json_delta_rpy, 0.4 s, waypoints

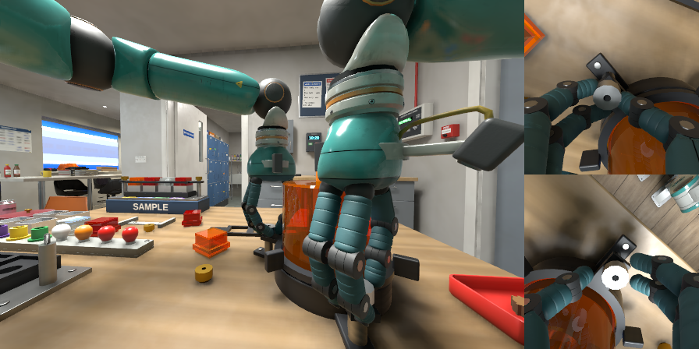R 364 -11 61, 1 -2 -100, -81 58 -2, 34, tips 0 -26 145, 12 25 146, -12 25 147. L 497 110 57, -1 0 -100, 50 -87 0, 9, tips 0 13 144, 12 -20 147, -12 -7 144. Base. Camera 186 27 164, 95 31 -3, 31 -95 0

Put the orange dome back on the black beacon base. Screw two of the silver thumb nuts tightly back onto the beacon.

{"right": {"position": {"x": 1.4, "y": 3.3, "z": -0.7}, "rotation": {"roll": 0.0, "pitch": 0.0, "yaw": -0.6}, "grip": 0.21, "thumb": {"thumb_x": 0.0, "thumb_y": 4.0, "thumb_z": 0.0}, "index": {"index_x": 0.0, "index_y": -5.0, "index_z": 0.0}, "middle": {"middle_x": 0.0, "middle_y": -5.0, "middle_z": 0.0}}, "left": {"position": {"x": 4.6, "y": 3.3, "z": 1.3}, "rotation": {"roll": 0.1, "pitch": -0.6, "yaw": -0.2}, "grip": 0.00, "thumb": {"thumb_x": 0.0, "thumb_y": -20.0, "thumb_z": -10.0}, "index": {"index_x": 0.0, "index_y": 32.0, "index_z": -17.0}, "middle": {"middle_x": 0.0, "middle_y": 2.0, "middle_z": 0.0}}, "base": {"forward": 0.1, "left": 0.2, "turn_left": 0.0}}
